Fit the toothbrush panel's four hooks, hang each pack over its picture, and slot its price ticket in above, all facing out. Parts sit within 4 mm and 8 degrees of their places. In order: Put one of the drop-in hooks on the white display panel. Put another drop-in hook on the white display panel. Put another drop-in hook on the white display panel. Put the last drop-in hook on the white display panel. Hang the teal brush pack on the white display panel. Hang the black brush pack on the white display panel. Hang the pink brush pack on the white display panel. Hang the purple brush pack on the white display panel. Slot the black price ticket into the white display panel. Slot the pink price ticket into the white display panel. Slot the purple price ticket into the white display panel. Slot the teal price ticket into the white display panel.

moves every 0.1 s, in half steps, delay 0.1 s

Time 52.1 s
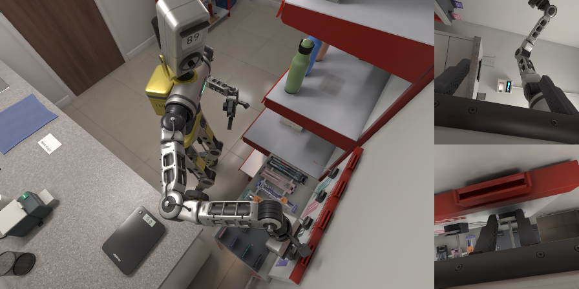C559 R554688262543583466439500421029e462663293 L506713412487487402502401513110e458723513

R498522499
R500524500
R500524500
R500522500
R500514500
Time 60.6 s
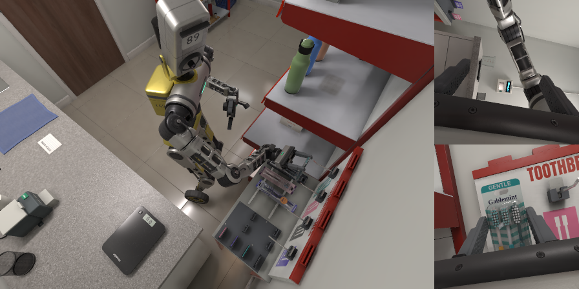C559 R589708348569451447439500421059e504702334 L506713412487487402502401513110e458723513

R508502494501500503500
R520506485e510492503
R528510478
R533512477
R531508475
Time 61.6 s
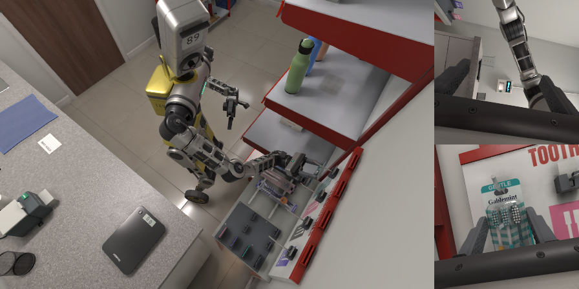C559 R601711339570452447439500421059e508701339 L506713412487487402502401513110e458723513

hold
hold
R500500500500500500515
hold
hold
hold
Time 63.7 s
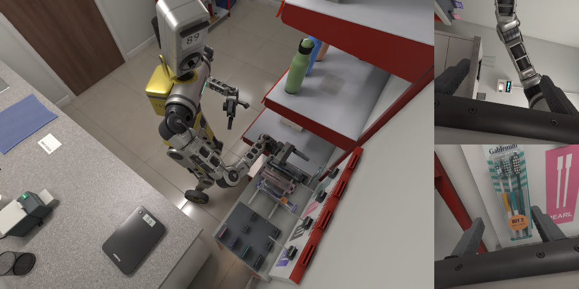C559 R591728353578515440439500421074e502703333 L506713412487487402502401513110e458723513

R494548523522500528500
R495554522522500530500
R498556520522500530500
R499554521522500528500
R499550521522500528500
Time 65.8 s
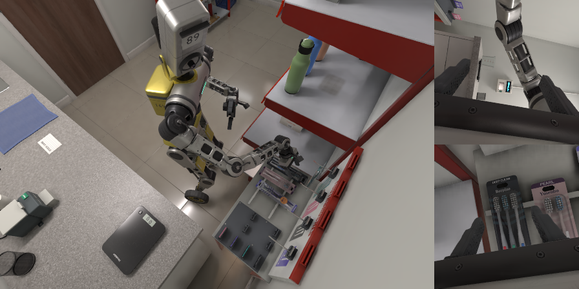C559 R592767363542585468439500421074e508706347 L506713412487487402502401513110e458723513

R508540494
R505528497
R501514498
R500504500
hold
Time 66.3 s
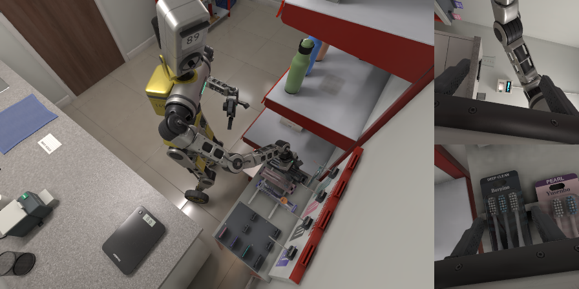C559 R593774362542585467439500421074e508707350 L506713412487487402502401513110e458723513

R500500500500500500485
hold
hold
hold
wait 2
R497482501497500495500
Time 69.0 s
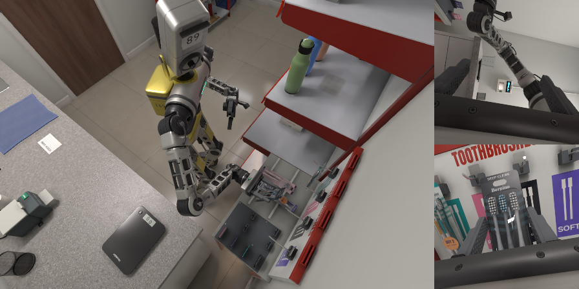C559 R550719315577473441439500421061e467695303 L506713412487487402502401513110e458723513

R492474447478500472500
R498476449480500472500e507494498
R507478454481500475500
R518482464485502480500
R521488473490502486500
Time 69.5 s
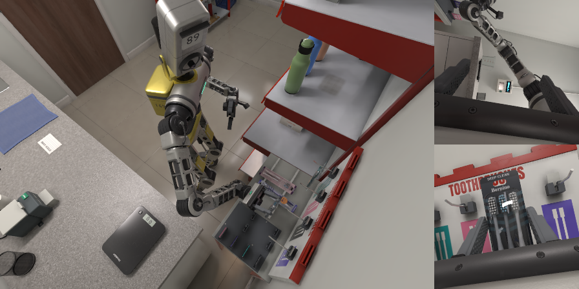C559 R551713302567446449439500421061e468695303 L506713412488487402502401513110e458723513

R513492485
hold
R500500500
hold
R503502499
R511504493
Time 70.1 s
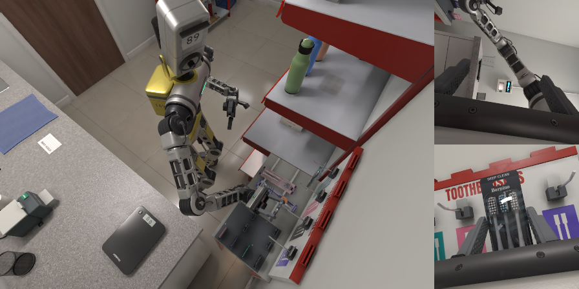C559 R553712301565443450439500421061e470695303 L506713412487487402502401513110e458723513

R521506486
R530510478
R533514475
R533508475
R531502476
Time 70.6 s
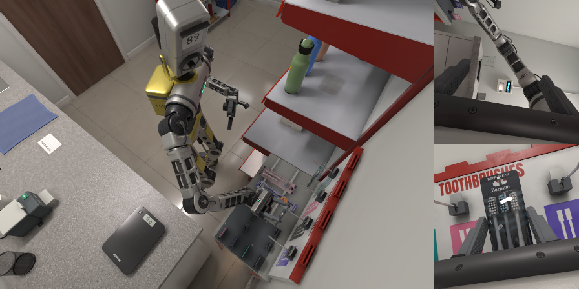C559 R559715296565443450439500421061e474698306 L506713412487487402502401513110e458723513

R526500479
R523502482
R514502490
hold
hold
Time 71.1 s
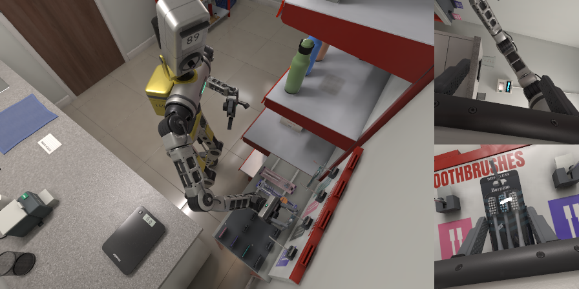C559 R565715291565443450439500421061e477698307 L506713412487487402502401513110e458723513

hold
hold
R500502500500500500514
hold
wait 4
R486502510501498503500
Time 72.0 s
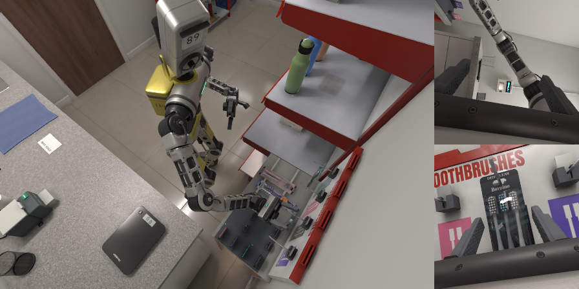C559 R565715291565443450439500421075e477698307 L506713412487487402502401513110e458723513

R474508523504498508496
R469516536510500514500
R477522545517502520500
R491526547519500525500
R502528545520500528500
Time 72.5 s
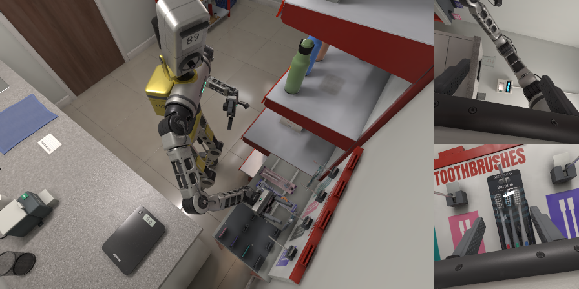C559 R559719300571456445439500421071e471697304 L506713412487487402502401513110e458723513

R508528545522500528500e503492497
R510528545522500528500
R510528547522500530500
R510530547522500530500
R511530550522498528500
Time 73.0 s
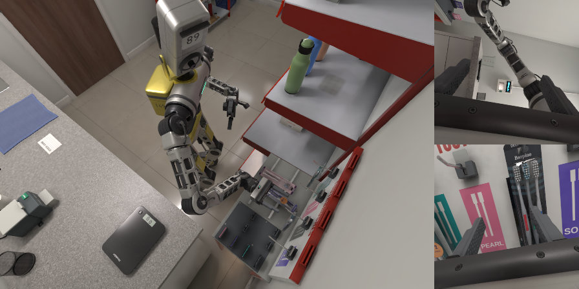C559 R561726312578488439439499421071e472696304 L506713412487487402502401513110e458723513

R514532553524498529500
R515534556524500529500
R517536558522500528500
R520538561522500530500
R523540564522500530500
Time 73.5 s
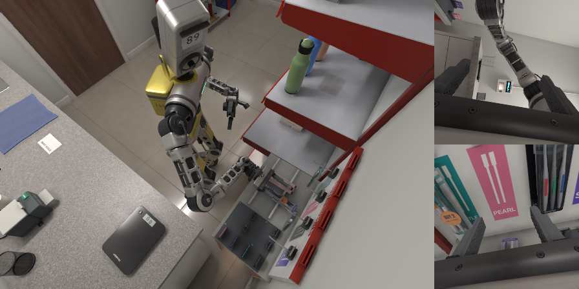C559 R565736327577522441439500421071e479700309 L506713412487487402502401513110e458723512

R523540564522500528500
R521540559522500528500e543508531
R518538548522500528500
R517536539524500531500
R515536532524500531500
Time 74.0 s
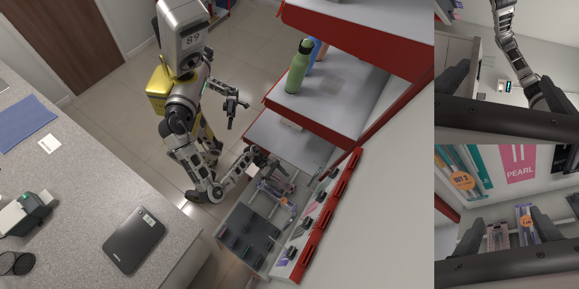C559 R571746342567553448439500421071e489702317 L506713412488487402502401513110e458723513

R512534527522500528500
R511534525522500528500
R510534522522500528500
R508536520522498528500
R507538517520498523500
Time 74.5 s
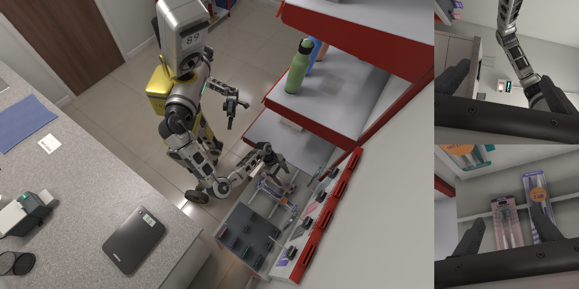C559 R574756349549579462439500421071e495702322 L506713412488487402502401513110e458723513

R508536509513500517500
R505532504509500511500
R503520499504500506500
R500508500501500503500
R500500500
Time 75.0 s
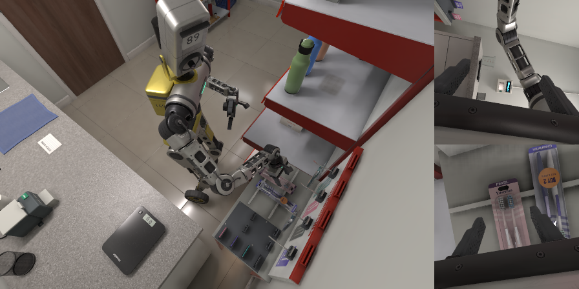C559 R575763350539587470439500421071e497703325 L506713412487487402502401513110e458723513

hold
hold
hold
R503512499
R504526495
R506540494
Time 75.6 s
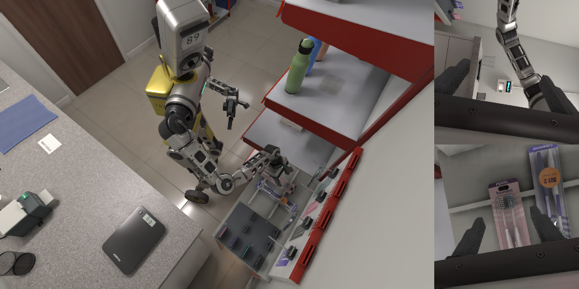C559 R575765350538587470439500421071e497704326 L506713412487487402502401513110e458723513

R509544492
R506540496
R503528497
R503514499
hold
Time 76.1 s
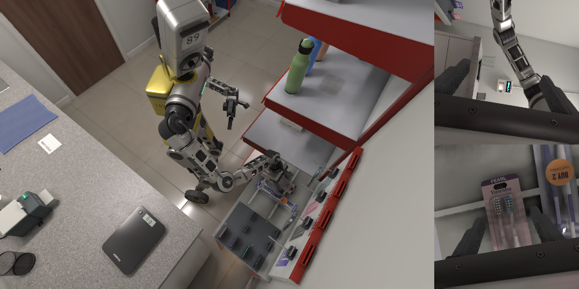C559 R577774349538587470439500421071e497706329 L506713412487487402502401513110e458723513

R500500500
R500500500502500501486
hold
R500500500500500500500
hold
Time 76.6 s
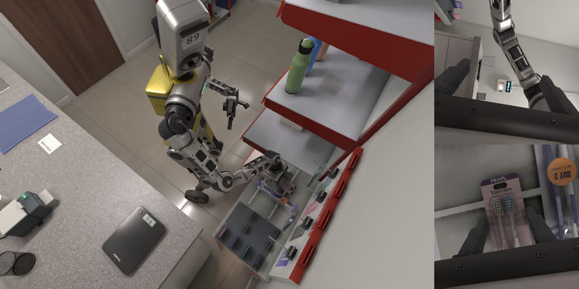C559 R577774349538588470439500421059e497706329 L506713412487487402502401513110e458723513

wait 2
R497480501497500495497
R493460502493500489500
R490442499487500483500
R485432495482500477500
R482426492478500472500
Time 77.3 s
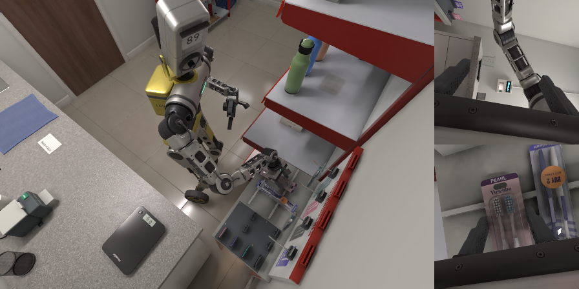C559 R575765349546581465439500421058e494704324 L506713412487487402502401513110e458723513

R481426487476502469500
R482428486476502469500
R482430486478500472500
R484436484476500471500
R487440483476500469500
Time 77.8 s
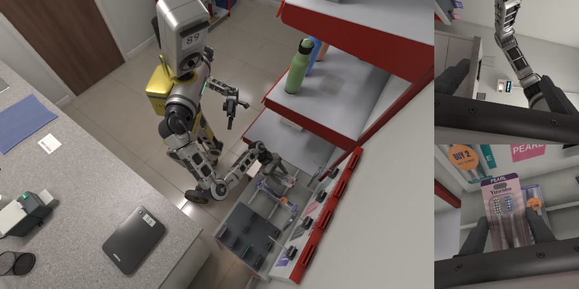C559 R570746346565557450439500421058e489703318 L506713412487487402502401513110e458723513

R487446481476500469500
R488448479476500469500
R488452479476500471500
R490454478476502471500
R490456478476502469500
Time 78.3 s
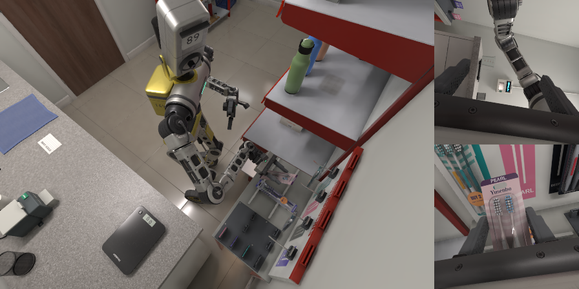C559 R567731340577525441439500420058e485702314 L506713412487487402502401513110e458723513

R492458479476500469500
R495460477476500469500
R497462476476500469500
R499466477476500469500e501494496
R501468477476500469500e505494497
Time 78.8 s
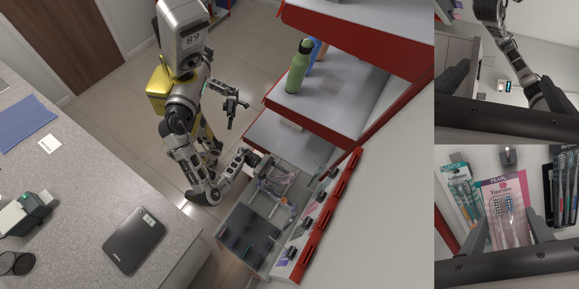C559 R565721334579489440439500421058e484701313 L506713412487487402502401513110e458723513

R506468477476500469500
R508472475478500472500
R513472475480500472500
R517476474481500475500
R520482477485502480500
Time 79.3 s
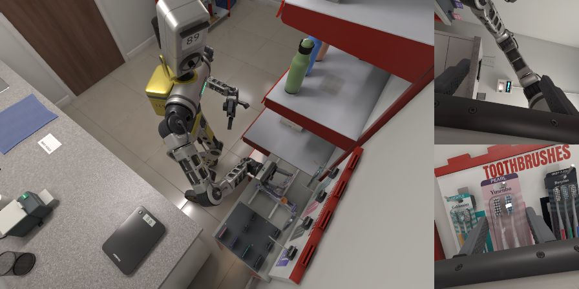C559 R568713328572456445439500420058e486700313 L506713412487487402502401513110e458723513

R519488479489502488500
R513494487496500494500
hold
hold
hold
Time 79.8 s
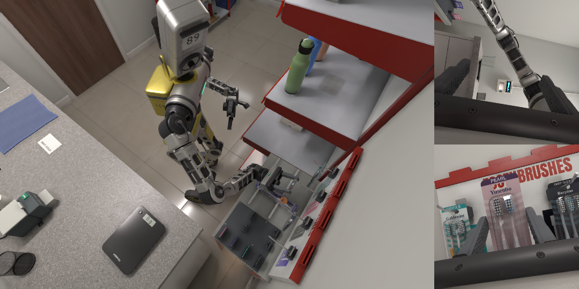C559 R571711324567447448439500421058e487700314 L506713412487487402502401513110e458723513

R511502493
R522504484
R530508478
R533512475
R531508475
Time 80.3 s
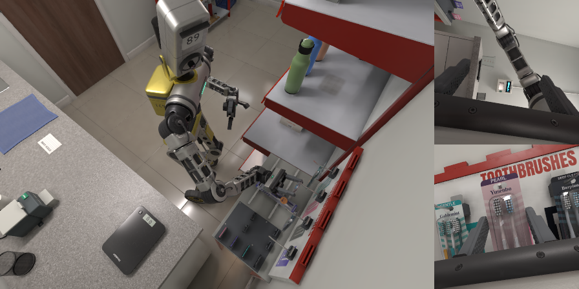C559 R577712320567447448439500421058e489701316 L506713412487487402502401513110e458723513

R531502476
R528502480
R523502482
R512502489
hold
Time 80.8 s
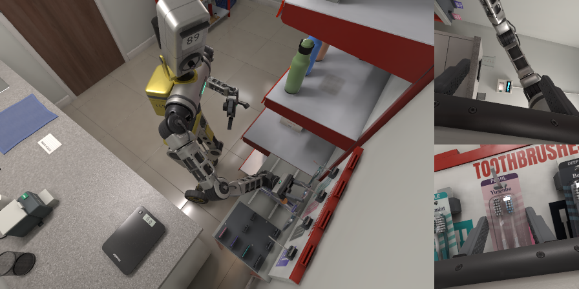C559 R583713315567447448439500421058e492701319 L506713412487487402502401513110e458723513

R500500500
hold
R500500500499500502516
hold
hold
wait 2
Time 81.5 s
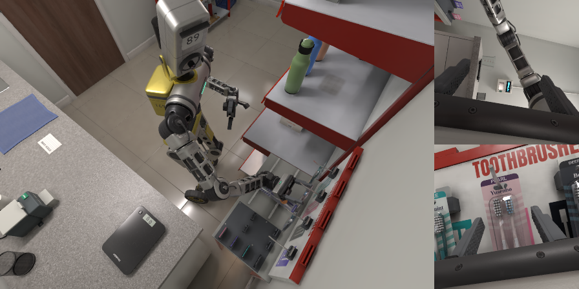C559 R583713315568448448439499421074e492701318 L506713412487487402502401513110e458723513

hold
R489504509505500497500
R475508519514498496490e493500496
R456518532523498495500
R445526541528498492500
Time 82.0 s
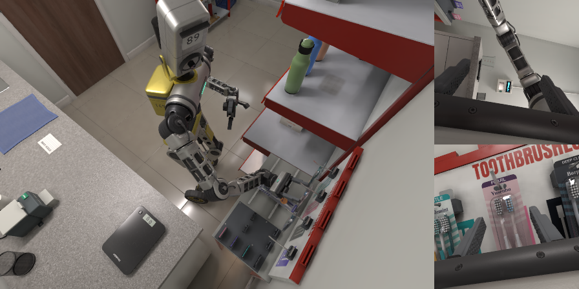C559 R578715319567451444440508420064e490701318 L506713412487487402502401513110e458723513

R448532542532498487500
R457532536535502484500
R469528524533506481500
R479520514532508481500e492536531
R485516508532508481500e482542534
